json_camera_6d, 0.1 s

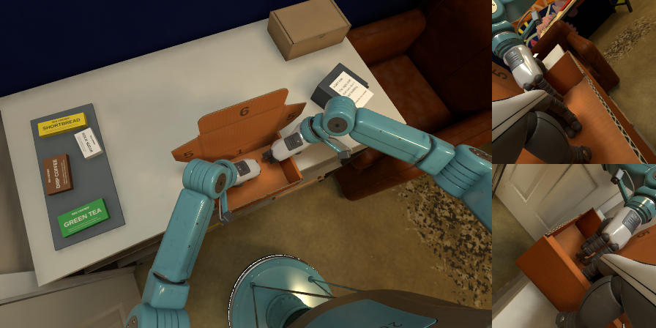R 94 -25 738, -10 14 99, -91 38 -15, 24, tips 15 23 124, 21 64 125, 4 62 126. L -11 43 710, -15 27 95, -83 48 -26, 25, tips 15 -26 125, 21 -66 125, 4 -65 126. Base. Camera 1454, 8 -32 -95
{"right": {"position": [0.094, -0.025, 0.738], "rotation": [0.392, 0.916, -0.087, -0.914, 0.377, -0.149], "gripper": 0.024, "thumb": [0.015, 0.023, 0.124], "index": [0.021, 0.064, 0.125], "middle": [0.004, 0.062, 0.126]}, "left": {"position": [-0.011, 0.043, 0.710], "rotation": [0.531, 0.833, -0.155, -0.835, 0.483, -0.264], "gripper": 0.025, "thumb": [0.015, -0.026, 0.125], "index": [0.021, -0.066, 0.125], "middle": [0.004, -0.065, 0.126]}, "base": [0.000, 0.000, 0.000]}

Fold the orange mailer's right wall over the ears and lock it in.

{"right": {"position": [0.096, -0.026, 0.740], "rotation": [0.392, 0.915, -0.089, -0.914, 0.377, -0.149], "gripper": 0.020, "thumb": [0.015, 0.023, 0.124], "index": [0.021, 0.059, 0.126], "middle": [0.004, 0.057, 0.126]}, "left": {"position": [-0.015, 0.051, 0.725], "rotation": [0.532, 0.831, -0.161, -0.830, 0.474, -0.294], "gripper": 0.035, "thumb": [0.015, -0.026, 0.125], "index": [0.022, -0.088, 0.127], "middle": [0.004, -0.065, 0.125]}, "base": [0.000, 0.000, 0.000]}
